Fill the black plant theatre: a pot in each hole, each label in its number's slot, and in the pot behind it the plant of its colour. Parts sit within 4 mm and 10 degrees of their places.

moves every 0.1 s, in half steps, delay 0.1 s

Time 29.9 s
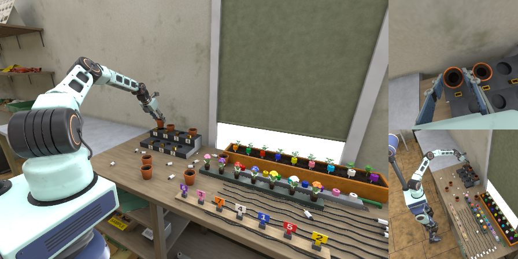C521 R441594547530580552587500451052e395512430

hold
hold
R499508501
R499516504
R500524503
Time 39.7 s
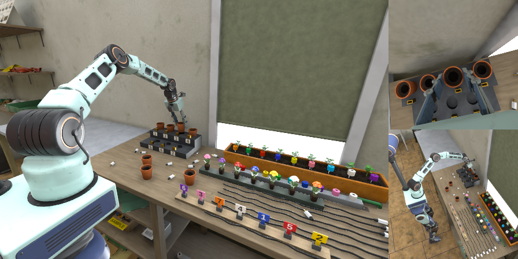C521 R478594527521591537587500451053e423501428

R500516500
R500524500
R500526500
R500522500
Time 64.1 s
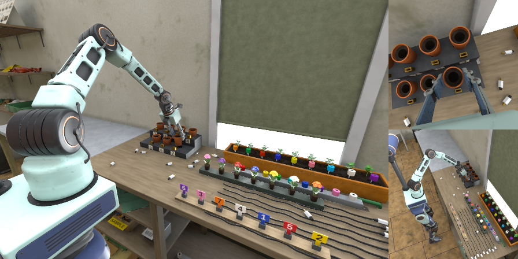C521 R475606500521590537587500451053e418486420

hold
R501500499499500501500
hold
hold
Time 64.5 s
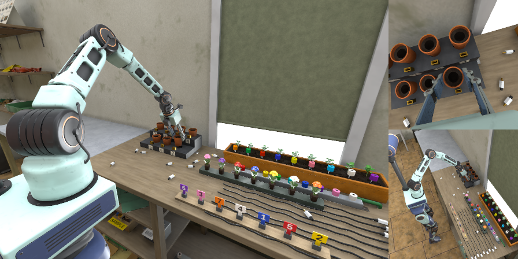C521 R475606500521591537587500451053e418487420

R501508499
R501516499
R501522499
R499524499
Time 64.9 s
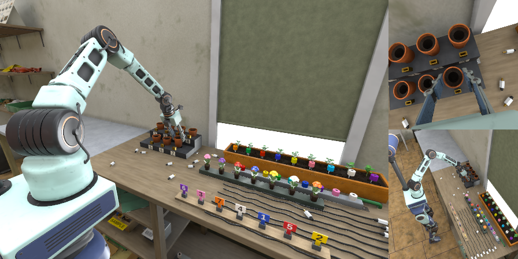C521 R476609500521591537587500451053e419488421

R499522499
R500518500
R500512500
hold
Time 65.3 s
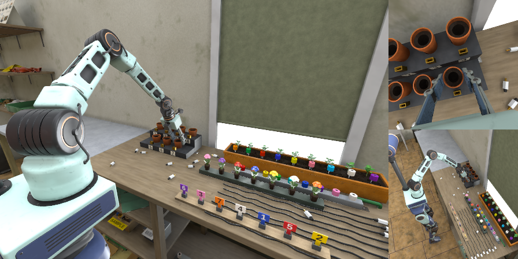C521 R476613500521591537587500451053e421490423

hold
R500504500500500500518
hold
hold
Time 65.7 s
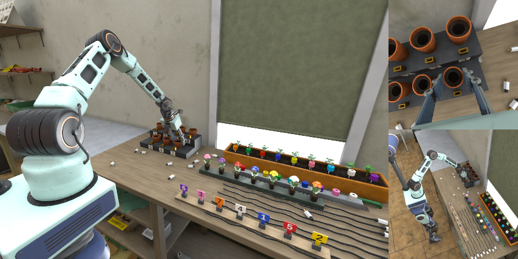C521 R476613500521591537587500451056e421490423

hold
R500498500
hold
R500492500
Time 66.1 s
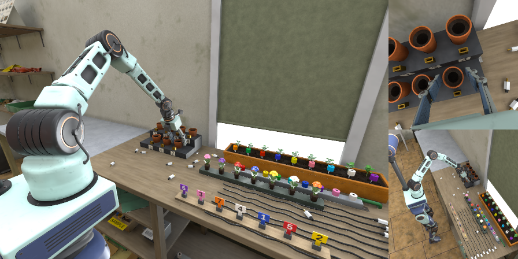C521 R476614500521591537587500451071e421490423

R500480500
R506464491
R512450476499496501500
R526446453497490500500
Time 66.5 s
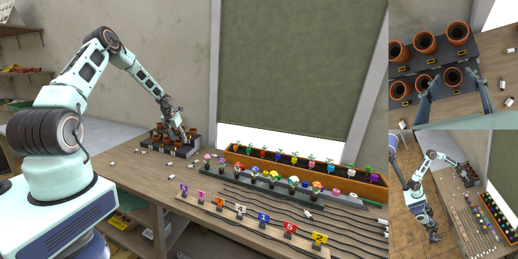C521 R477606498520591537588500452071e421485419

R542456426494484500500
R550472412492476500460
R555484406492470500460
R555492403492468500460
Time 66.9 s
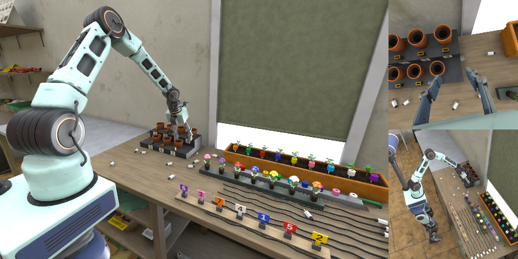C521 R487599479514592535595498467062e433474407

R555494403492466500460
R554494405493466502466
R554496407493468502500e552490453
R555496403493466502500e548494457
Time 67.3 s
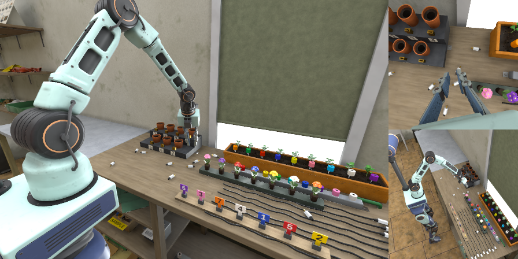C521 R499598458505594533600497492016e447470394

R553494406496466501500e548496457
R555496403496466501500
R554498405496466501500
R555496406497466503500
